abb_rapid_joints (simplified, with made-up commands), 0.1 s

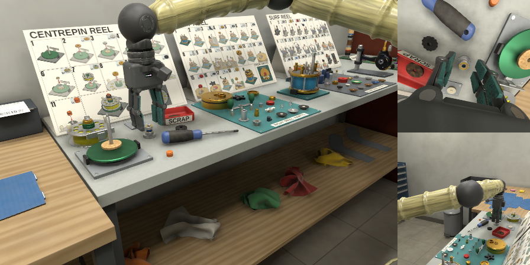R joints 111 35 66 86 108 81 -86, 844 -181 48, 0 0 -100, 74 67 -1, 46. Torso joints 414. Base. Camera 641 521 313, 10 -91 -39, -100 -9 -3
MoveAbsJ [111.5,35.3,65.7,86.3,108.4,80.5,-86.2], v10, fine, tool0;
g_MoveTo 46.0;
Set_torso [413.7];
Set_base [0.0,0.0,0.0];

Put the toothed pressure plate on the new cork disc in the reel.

MoveAbsJ [110.4,35.4,65.1,86.8,107.5,79.1,-85.8], v200, fine, tool0;
